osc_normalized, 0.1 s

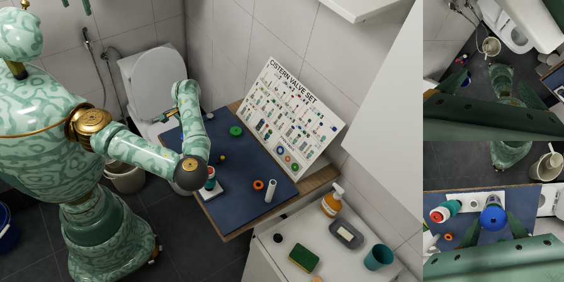R 293 -387 183, 0 0 -100, 34 94 0, 56. L 478 246 392, 0 0 -100, 0 -100 0, 110. Base. Camera -319 -826 1115, 53 30 -79, 50 -87 1

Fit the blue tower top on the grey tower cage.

[0.000, -0.001, -0.018, 0.000, 0.000, 0.000, 0.09, 0.000, 0.000, 0.000, 0.000, 0.000, 0.000, -1.00, 0.000, 0.000, 0.000]
